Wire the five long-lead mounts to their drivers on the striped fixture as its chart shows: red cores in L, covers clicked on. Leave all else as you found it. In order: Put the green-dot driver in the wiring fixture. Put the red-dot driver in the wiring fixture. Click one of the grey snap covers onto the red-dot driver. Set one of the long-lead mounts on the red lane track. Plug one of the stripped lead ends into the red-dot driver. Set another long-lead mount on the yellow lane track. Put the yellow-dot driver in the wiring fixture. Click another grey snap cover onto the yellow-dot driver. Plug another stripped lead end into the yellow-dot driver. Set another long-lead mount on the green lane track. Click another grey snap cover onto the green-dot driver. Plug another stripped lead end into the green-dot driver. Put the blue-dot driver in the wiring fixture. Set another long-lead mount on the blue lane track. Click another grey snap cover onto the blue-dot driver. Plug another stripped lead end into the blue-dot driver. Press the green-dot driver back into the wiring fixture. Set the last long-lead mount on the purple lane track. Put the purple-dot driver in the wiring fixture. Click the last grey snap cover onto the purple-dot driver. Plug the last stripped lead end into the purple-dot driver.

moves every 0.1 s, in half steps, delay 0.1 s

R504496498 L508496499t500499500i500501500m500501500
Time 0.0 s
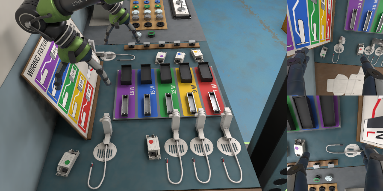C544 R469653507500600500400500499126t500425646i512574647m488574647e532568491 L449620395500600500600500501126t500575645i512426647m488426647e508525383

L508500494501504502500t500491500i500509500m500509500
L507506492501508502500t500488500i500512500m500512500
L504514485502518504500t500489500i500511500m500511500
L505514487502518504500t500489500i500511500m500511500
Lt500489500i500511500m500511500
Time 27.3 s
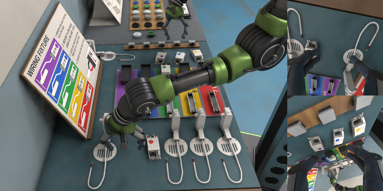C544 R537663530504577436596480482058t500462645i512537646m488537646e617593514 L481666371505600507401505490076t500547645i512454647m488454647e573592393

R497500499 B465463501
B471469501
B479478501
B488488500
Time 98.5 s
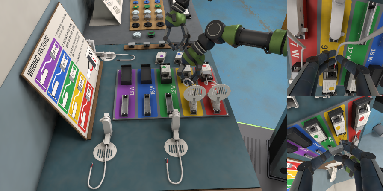C544 R531649484505579438597480483014t500484644i512526647m488503640e631592517 L540672454490599493401490497000t500511644i512495647m488495646e627594405

L504502500503504512500
L507504501506508519500
L510506502507510525500
L510506502508510527500
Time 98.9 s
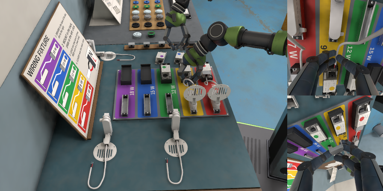C544 R531649484505579438597480483014t500484644i512526647m488503640e631592517 L540672454485599495401485499000t500511644i512495647m488495646e629593403

L509508509505510522500
L508510514505508515500
Rt500515495i500470487 L506510517
L504510518
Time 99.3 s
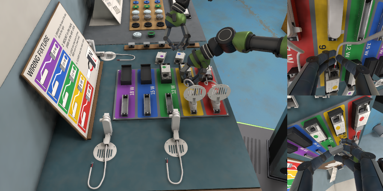C544 R531649484505579438597480483014t500484644i512526647m488503640e631592517 L541674455472596500404472504000t500511644i512495647m488495646e632593400

L501506517
L501502517
L503500516
Rt500518493i500472489 L503498516
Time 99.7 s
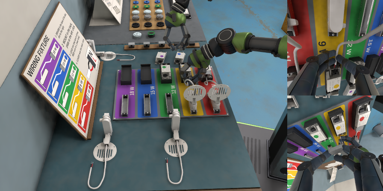C544 R531649484505579438597480483015t500482645i512524646m488503640e631592517 L541675458470595501405470504000t500510644i512495647m488495646e630593400

L501498517
L500498520
L499498522
L500498524
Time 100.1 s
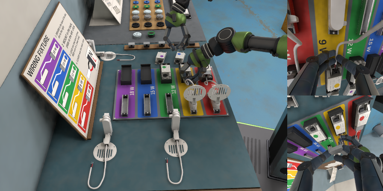C544 R531649483505579438597480484015t500482645i512524646m488503640e631592517 L541675459470596500405470504000t500511644i512495647m488496646e629593401

hold
hold
L502500504t500486493i500513493m500513494
L500498500t500492496i500509495m500508496
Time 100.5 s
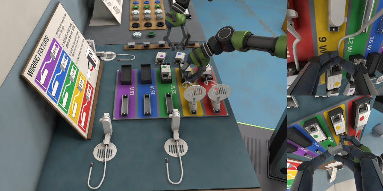C544 R531649484505579438597480483015t500482645i512524646m488503640e631592517 L541675461470596500405471504000t500504641i512501645m488501644e628593401

L499498498t500495499i500506497m500505498
L501498497t500499500i500503498m500502499
Lt500503502i500499500m500499501
Lt500500501i500501499m500501500
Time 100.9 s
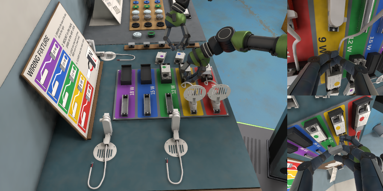C544 R531649484505579438597480483015t500482645i512524646m488503640e631592517 L541675461470596501405470504000t500505642i512500645m488500644e629593401

Lt500499500i500503499m500503499
Lt500497499i500504498
Lt500497499m500504498
Lt500496499i500505498m500505498
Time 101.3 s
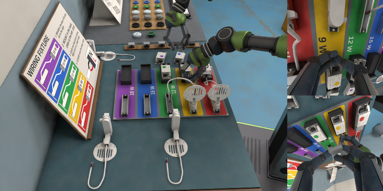C544 R531649484505579438597480483015t500482645i512524646m488503640e631592517 L541675461470596501405470504000t500506643i512499645m488499645e629593401

Lt500495498i500505497m500505497
Lt500494498i500506497m500506497
Lt500501500i500501499m500501499
Lt500504501i500499500m500499500
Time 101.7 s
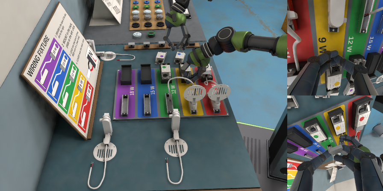C544 R531649484505579438597480483015t500482645i512524646m488503640e631592517 L541675460470596501405470504000t500505643i512499645m488499645e629593401

Li500498500m500498500
R502498505 L503498501t500507502i500494501m500494501
R501498513 L503496501t500513502i500485501m500485501
R502498528 Lt500516502i500480501m500480501
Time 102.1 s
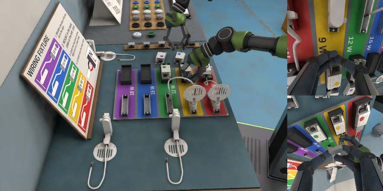C544 R531649484505579438597480484015t500482645i512524646m488503640e631592517 L541675460470596501405470504000t500508643i512497646m488497645e629593401

R500500539
R500500539 L502496499
R500498529 L500490500
R501498517 L499476498498500501500
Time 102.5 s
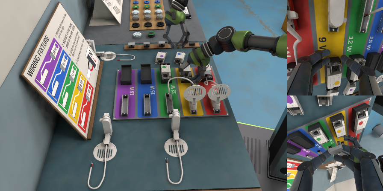C544 R531649489505578438597480484015t500482645i512524646m488503640e630592518 L541674461470596501405470504028t500523645i512479647m488479646e629593401

L496462495492502501500
L483458486476504506500
L467462475457508511500
L454472466439510515500
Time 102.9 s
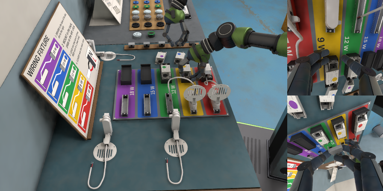C544 R531649491505579438597480484015t500482645i512524646m488503640e630592518 L540670460469595497405470507030t500524646i512477647m488477646e629593400

L447482460424514517500
L450494457416514514500
L454502457413516511500
L464508459411516507500
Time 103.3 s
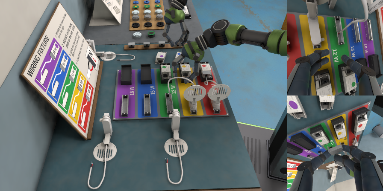C544 R530649492505579438597480483015t500482645i512524646m488503640e630592518 L532666453460584463409468526030t500524646i512477647m488477646e623594407

L472514462411516503500
L482516464417516500500
L490514467424516497500
L497510473444512497500
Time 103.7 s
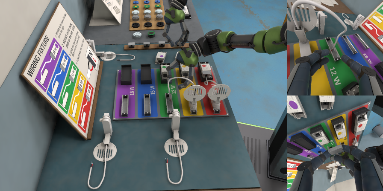C544 R530649492505579438597480483015t500482645i512524646m488503640e630592518 L526668445453555431413485547030t500524646i512477647m488477646e614594418

L501506482463508497500
hold
hold
hold
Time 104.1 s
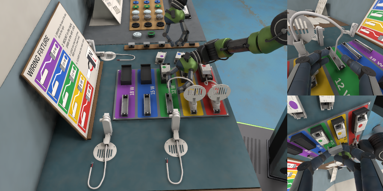C544 R530649492505579438597480483015t500482645i512524646m488503640e630592518 L525669441449536422416499554030t500524646i512477647m488477646e609593424

hold
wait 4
L500500496500502500500t500496500i500504500m500504500
L496502491500504500500t500495500i500505500
L489506481497508499500t500495500i500505500m500505500
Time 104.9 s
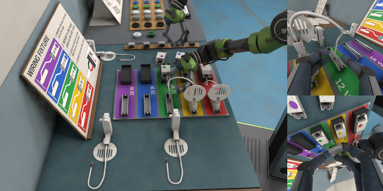C544 R530649492505579438597480483015t500482645i512524646m488503640e630592518 L525669441449536422416500555027t500523646i512478647m488479646e609593424

L485510472497512499500t500499500i500501500m500501500
L482514466497514499500t500493498i500505499m500505499
L483514468t500498500i500502500m500502500
L487510477t500493497i500506498m500505498
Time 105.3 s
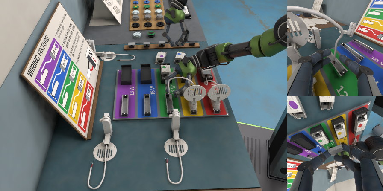C544 R530649492505579438597480483015t500482645i512524646m488503640e630592518 L522671437444535425420501560017t500517645i512483646m488483646e611594421

L492504486t500501500i500499500m500499500
L497502493500502500500t500502501i500499501m500499501
Lt500503502i500498501
hold
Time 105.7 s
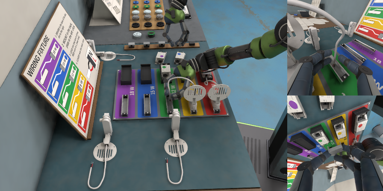C544 R530649492505579438597480483015t500482645i512524646m488503640e630592518 L520672434443535426421501561016t500517645i512484646m488483646e611594420

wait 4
L503498501
hold
hold
L503498501
hold
hold
Lt500495500i500505500m500506500
hold
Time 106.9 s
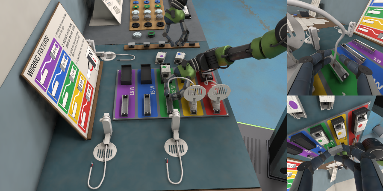C544 R531649492505579438597480483015t500482645i512524646m488503640e630592518 L520672435443535426421501561017t500518646i512483647m488483647e611594420

Lt500495500i500505500m500506500
Lt500495500i500505500m500506500
Lt500495500i500505500m500506500
Lt500495500i500505500m500506500
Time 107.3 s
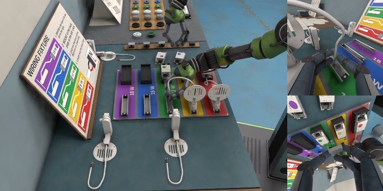C544 R530649492505579438597480483015t500482645i512524646m488503640e630592518 L520672435443535426421501561006t500512646i512489647m488489647e611594420

Lt500499500i500506500m500502500
Lt500497499i500502499m500503499
Lt500493497i500505497m500506497
Lt500489496i500507497m500509497
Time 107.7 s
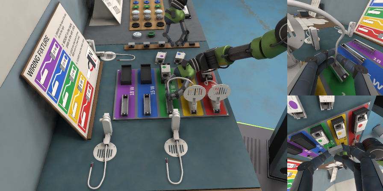C544 R531649492505579438597480483015t500482645i512524646m488503640e630592518 L520672435443535426421501561002t500511647i512492648m488492648e611594420

Lt500488495i500508497m500509496
hold
hold
hold
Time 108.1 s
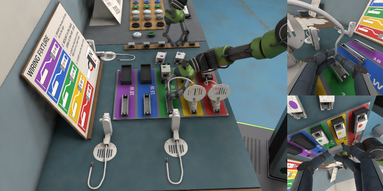C544 R531649492505579438597480483015t500482645i512524646m488503640e630592518 L520672435443535426421501561000t500509646i512491647m488493647e611594420

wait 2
Lt500491496i500507497m500507497
Lt500497498i500502498m500502498
Lt500504499i500496499m500495499
Lt500506499i500494499m500493499
Lt500506500i500494500m500493500
Li500496500
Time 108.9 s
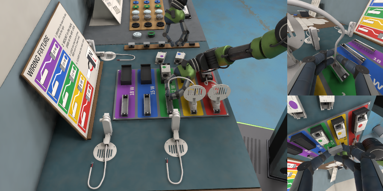C544 R530649492505579438597480483015t500482645i512524646m488503640e630592518 L520672435443535426421501561006t500512645i512489646m488489646e611594420

Li500499500m500498500
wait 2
L500500500
L499500498
hold
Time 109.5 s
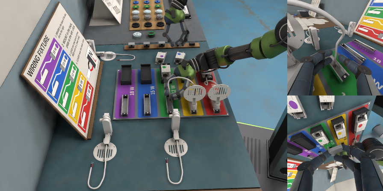C544 R531649492505579438597480483015t500482645i512524646m488503640e630592518 L520672435443535426421501561014t500516645i512485646m488485646e611594420

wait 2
Lt500496500i500503500m500503500
Lt500495500i500504500m500504500
Lt500495500i500504500m500504500
Lt500495500i500504500m500504500
